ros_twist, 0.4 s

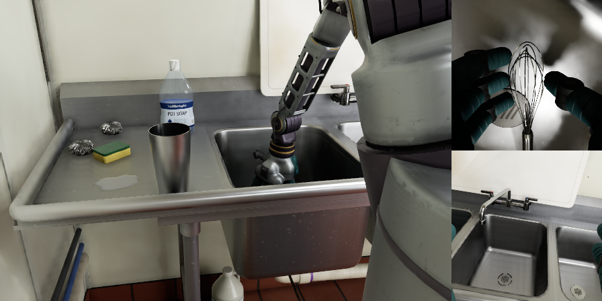R 674 -52 1250, 63 76 -14, 77 -62 13, 202, tips 0 -119 232, 37 116 235, 0 116 235, -37 116 235. L 579 639 636, 4 10 -99, 97 -26 1, 48, tips 0 39 232, 37 -32 234, 0 -37 235, -37 -31 235. Camera -501 82 1385, 75 53 -40, 58 -82 0

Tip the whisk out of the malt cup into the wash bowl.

right_twist: {linear: {x: 0.000, y: 0.000, z: 0.000}, angular: {x: 0.00, y: 0.00, z: 0.00}}
right_gripper: {position: 0.202}
right_thumb: {thumb_x: 0.000, thumb_y: 0.000, thumb_z: 0.000}
right_index: {index_x: 0.000, index_y: 0.000, index_z: 0.000}
right_middle: {middle_x: 0.000, middle_y: 0.000, middle_z: 0.000}
right_ring: {ring_x: 0.000, ring_y: 0.000, ring_z: 0.000}
left_twist: {linear: {x: 0.000, y: 0.000, z: 0.000}, angular: {x: 0.00, y: 0.00, z: 0.00}}
left_gripper: {position: 0.054}
left_thumb: {thumb_x: 0.000, thumb_y: 0.036, thumb_z: 0.008}
left_index: {index_x: 0.000, index_y: -0.020, index_z: 0.004}
left_middle: {middle_x: 0.000, middle_y: -0.030, middle_z: 0.006}
left_ring: {ring_x: 0.000, ring_y: -0.015, ring_z: 0.001}
